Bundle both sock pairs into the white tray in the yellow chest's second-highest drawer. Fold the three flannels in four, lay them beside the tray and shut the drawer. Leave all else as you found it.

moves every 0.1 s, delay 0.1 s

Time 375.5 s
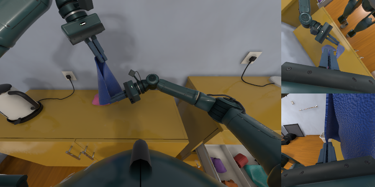C543 R464583324410526466465499594003e578571303 L466539336536593491428522434004e399526295 E500543

R504500500500501498500 L501501500499493500500
R508499500501502497500 L501502499497487500500
R510499501501502496500e512489501 L501502499496484500500
R510499500501501496500 L501502499496484500500
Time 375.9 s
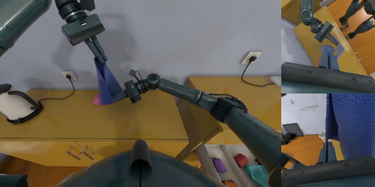C543 R466583324410528468466499594003e580570303 L467540335537593493435520427004e398526294 E500543

R510499501502502496500 L501502499496483500500
R510499500502502496500 L501503499496483500500
R510499501501502496500 L500503499496483501500
R510499501501502496500 L500502500496483501500
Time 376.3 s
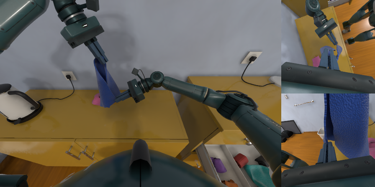C543 R470582324411535471469499595003e585566303 L467541335538592497454516413004e396527293 E500543

R510499501502502496500 L501502500496484500500e495496495
R510499501502502496500 L501503499496484500500
R510499501501502496500 L500503499496483500500
R509499501501502496500 L500502500496483500500
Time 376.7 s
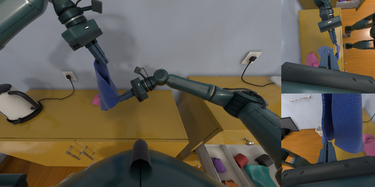C543 R475582325412540474471499596003e589562303 L467542335538593501476510403004e394526291 E500543

R510498501502502496500 L501502500496483500500
R510499500502502496500 L501502499496484500500
R510499501501502496500 L501503499496484500500
R510499501501502496500 L500503499496483500500
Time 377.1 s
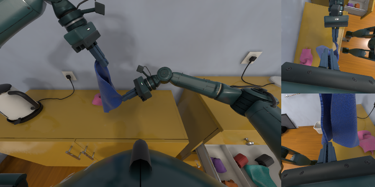C543 R479581325414546478474498596003e593559302 L468543335537593505501505400004e393525290 E500543

R510499501502502496500e507489499 L500503499496483501500
R510499501502502496500e507488499 L500502499496484501500
R510499501501502496500e508488498 L501502499497484500500
R510499501501502496500 L500503499497483500500
